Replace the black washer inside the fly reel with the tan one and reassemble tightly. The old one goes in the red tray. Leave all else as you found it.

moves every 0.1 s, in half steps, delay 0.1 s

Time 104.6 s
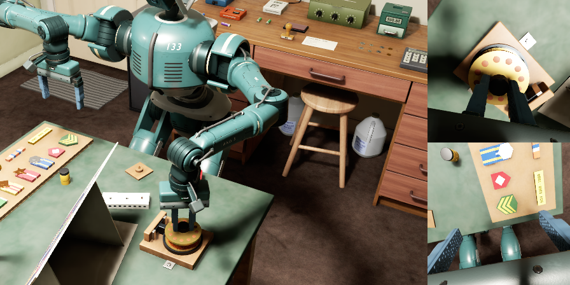C535 R408690564500600501410500543110e359647620 L498718471500600501400501497026e549664525

L501502498499588502500
L501502498499564502500
L501502498499532502500
hold
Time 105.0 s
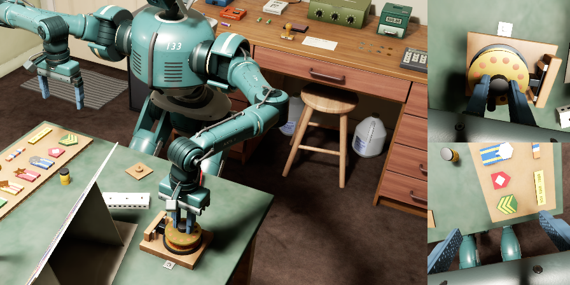C535 R408690564500600501410500543110e358647620 L498718471500600500414500551026e549664525

L501502498500500500500
hold
hold
L501502498500498500510
L501502498500498500508
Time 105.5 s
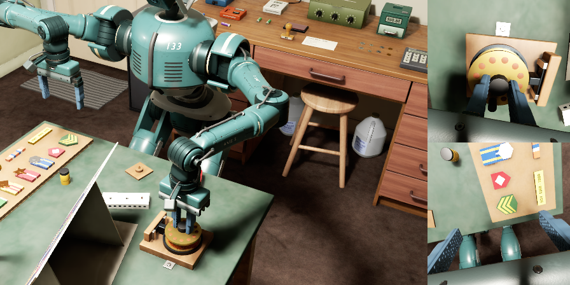C535 R408690564500600501410500543110e358647620 L498718471500600500415500552026e549664525

hold
L499500502500500500500
L499492502500494500500
L500474500500480500500e497484501
